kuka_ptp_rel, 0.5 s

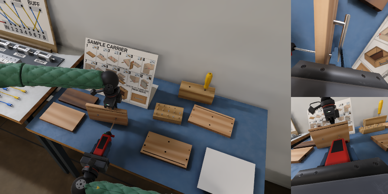R joints 39 20 -98 117 -51 -95 -93, 536 130 62, 99 11 -6, 11 -99 2, 42. L joints 73 44 -92 106 74 -79 162, 726 174 66, 0 -1 -100, 99 15 0, 11. Torso joints 754. Base. Camera 181 -216 931, 60 24 -76, 37 -93 0

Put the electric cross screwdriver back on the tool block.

R: PTP_REL {A1 -1.71, A2 0.12, A3 -1.22, A4 2.25, A5 -2.38, A6 -2.12, A7 -1.31}
R: GRIP(31.8)
L: PTP_REL {A1 0.01, A2 0.02, A3 0.01, A4 0.09, A5 -0.03, A6 -0.03, A7 0.07}
L: GRIP(0.0)
